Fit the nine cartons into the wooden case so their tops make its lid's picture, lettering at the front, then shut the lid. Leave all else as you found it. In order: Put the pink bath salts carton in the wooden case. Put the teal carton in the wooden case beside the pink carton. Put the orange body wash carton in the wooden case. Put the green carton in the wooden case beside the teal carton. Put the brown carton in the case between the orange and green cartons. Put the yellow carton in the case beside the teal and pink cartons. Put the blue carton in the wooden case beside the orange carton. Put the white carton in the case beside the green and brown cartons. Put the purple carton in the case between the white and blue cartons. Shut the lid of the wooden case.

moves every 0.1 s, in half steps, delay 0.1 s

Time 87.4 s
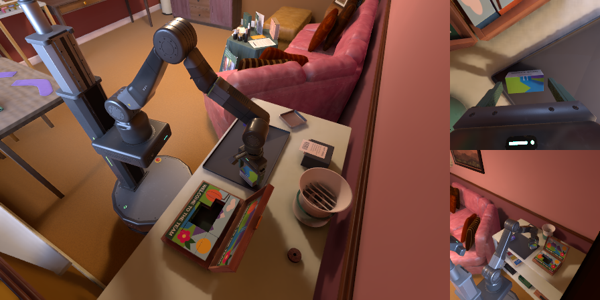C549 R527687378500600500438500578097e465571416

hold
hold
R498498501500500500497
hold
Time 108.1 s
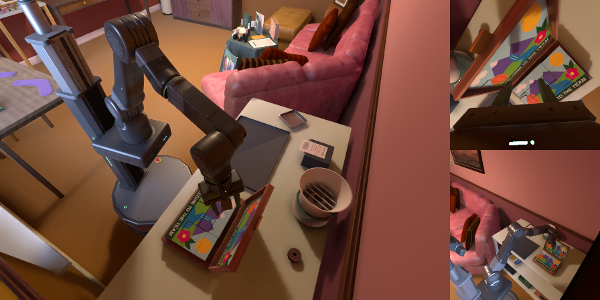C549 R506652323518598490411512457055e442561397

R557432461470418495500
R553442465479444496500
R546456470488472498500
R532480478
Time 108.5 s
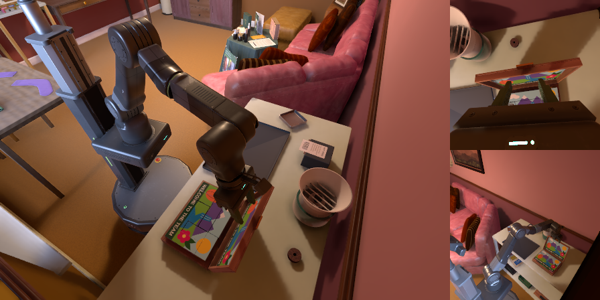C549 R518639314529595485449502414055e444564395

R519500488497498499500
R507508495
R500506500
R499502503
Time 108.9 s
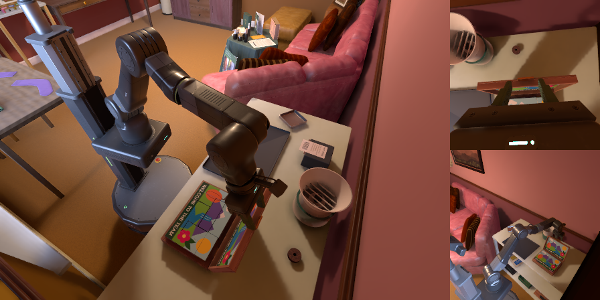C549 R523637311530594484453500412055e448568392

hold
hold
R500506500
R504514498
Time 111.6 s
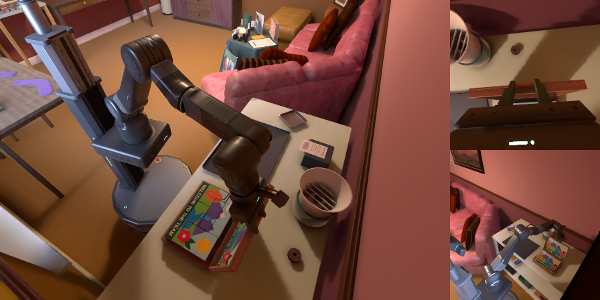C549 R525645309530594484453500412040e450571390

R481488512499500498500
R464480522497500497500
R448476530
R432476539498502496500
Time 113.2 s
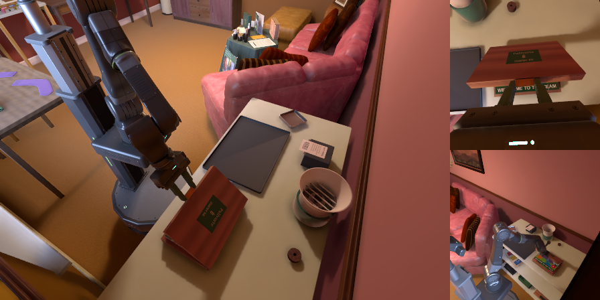C549 R474654337540589478452500412040e415545414

R461584525
R469582519499500498500
R478576516499500498500
R487560510499500498500
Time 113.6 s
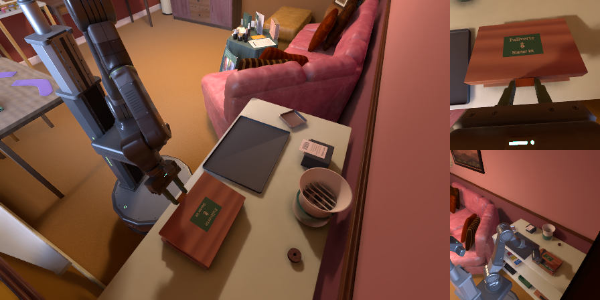C549 R463673342543587477452500412040e417547408

R494544507
R498528505500500500500
R500518504
R500510504
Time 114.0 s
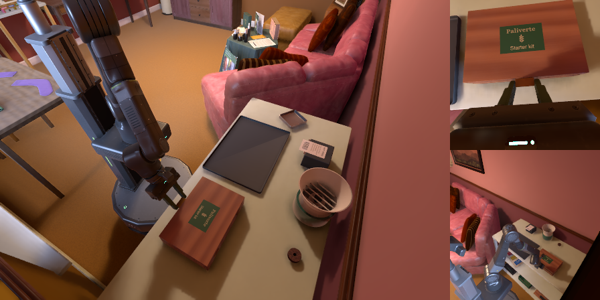C549 R461683343544587476452500412040e420551401

R502506504500500500512
hold
hold
hold
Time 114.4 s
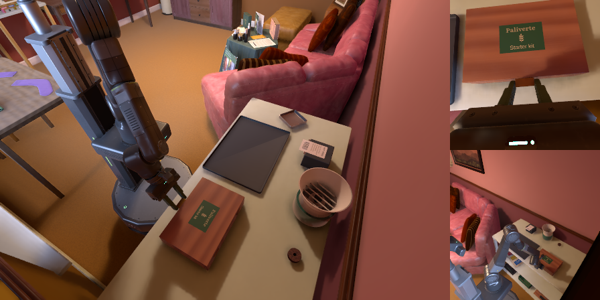C549 R461685344545586475452500412040e421551400

hold
hold
hold
hold
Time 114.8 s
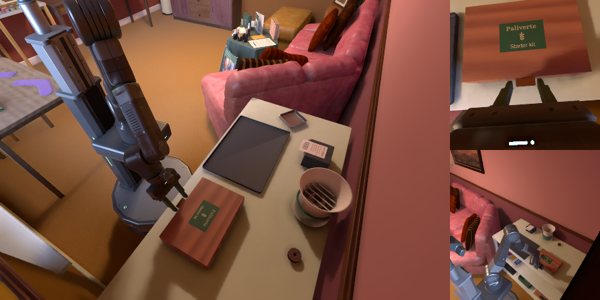C549 R461686344544586476452500412052e421552399

hold
hold
R500500500
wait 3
R493486505
R486472508
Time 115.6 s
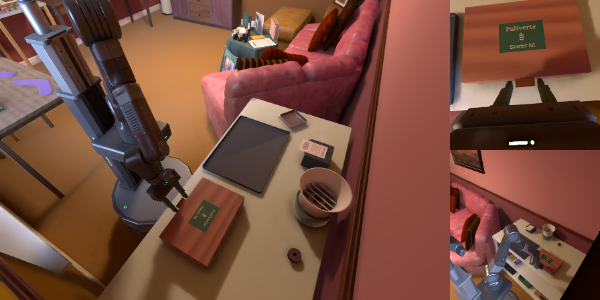C549 R461686344544586476452500412052e421552399

R479450513
R474432515
R478420514
R486422508
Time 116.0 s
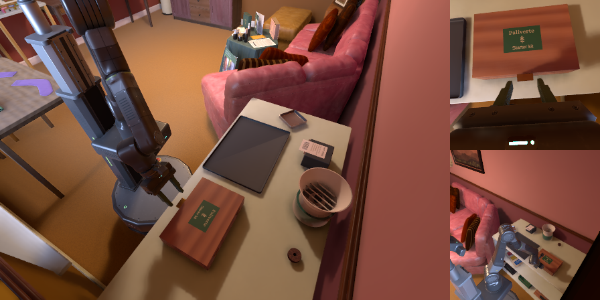C549 R458678345544586476452500412052e415547408

R495440504
R501460502
R503480501
hold
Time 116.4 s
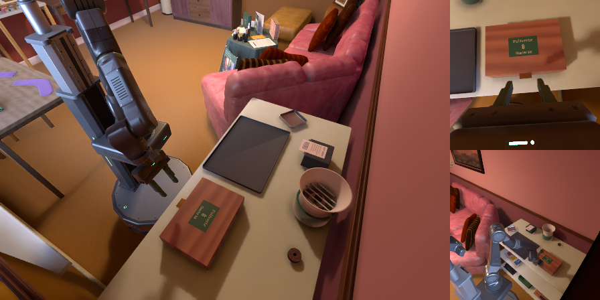C549 R456663347544586476452500412052e408542419

hold
hold
hold
hold
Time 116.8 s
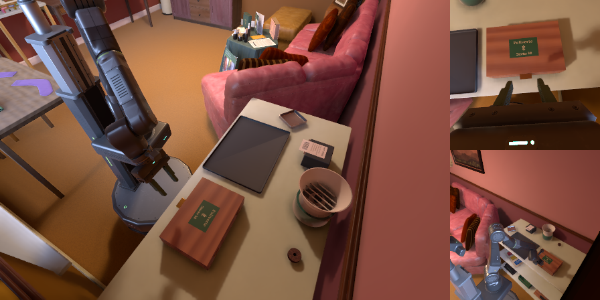C549 R456662347544586476452500412052e407542419

hold
hold
hold
hold
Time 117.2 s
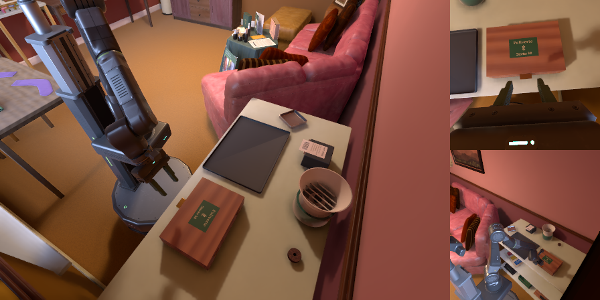C549 R456662347544586476452500412052e407542419

done
